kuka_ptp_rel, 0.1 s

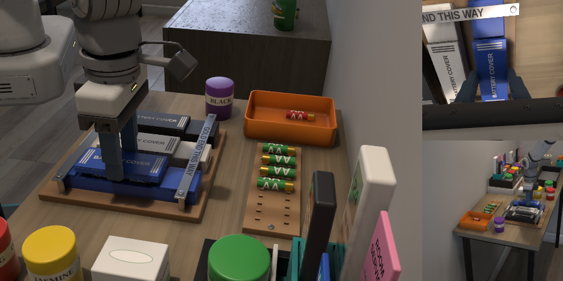R joints 62 33 106 0 41 -42, 308 -459 56, 0 0 -100, -33 -94 0, 45. Torso joints 451. Camera 350 -929 376, 14 83 -53, 99 -15 2

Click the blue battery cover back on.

PTP_REL {A1 0.07, A2 0.42, A3 0.04, A4 0.01, A5 -0.45, A6 -0.07}
GRIP(34.1)
